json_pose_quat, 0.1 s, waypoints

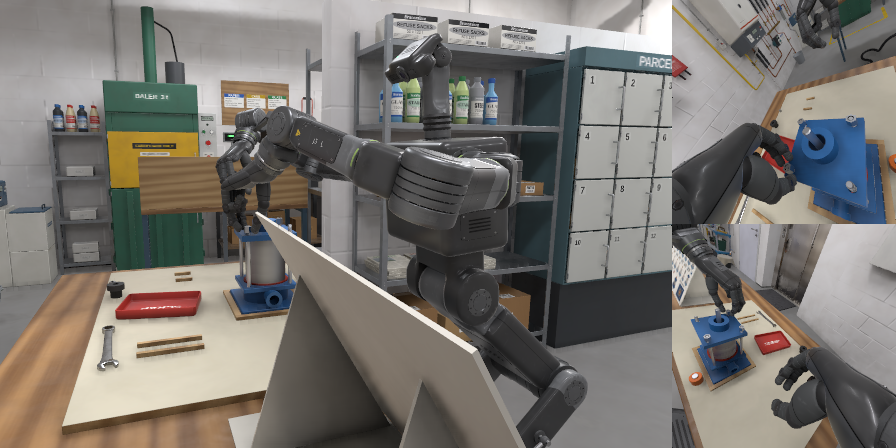R 438 -253 232, -17 30 -94, 87 50 0, 19, tips 15 30 124, 24 64 126, 6 63 125, -10 41 66, -21 39 59. L 480 44 189, 4 -8 -100, -65 76 -9, 18, tips 15 -31 124, 24 -63 126, 6 -64 126, -10 -40 66, -22 -39 58. Base. Camera 647 971 343, -35 -92 -16, -93 36 1
{"right": {"position": [0.438, -0.253, 0.232], "rotation": [0.149, -0.492, -0.853, -0.089], "gripper": 0.019, "thumb": [0.015, 0.030, 0.124], "index": [0.024, 0.064, 0.126], "middle": [0.006, 0.063, 0.125], "ring": [-0.010, 0.041, 0.066], "little": [-0.021, 0.039, 0.059]}, "left": {"position": [0.480, 0.044, 0.189], "rotation": [0.005, -0.345, 0.938, -0.046], "gripper": 0.018, "thumb": [0.015, -0.031, 0.124], "index": [0.024, -0.063, 0.126], "middle": [0.006, -0.064, 0.126], "ring": [-0.010, -0.040, 0.066], "little": [-0.022, -0.039, 0.058]}, "base": [0.000, 0.000, 0.000]}

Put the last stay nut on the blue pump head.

{"right": {"position": [0.438, -0.253, 0.233], "gripper": 0.022, "thumb": [0.015, 0.028, 0.124], "index": [0.024, 0.067, 0.126], "middle": [0.006, 0.066, 0.125], "little": [-0.022, 0.040, 0.059]}, "left": {"middle": [0.006, -0.063, 0.126], "little": [-0.022, -0.040, 0.060]}}
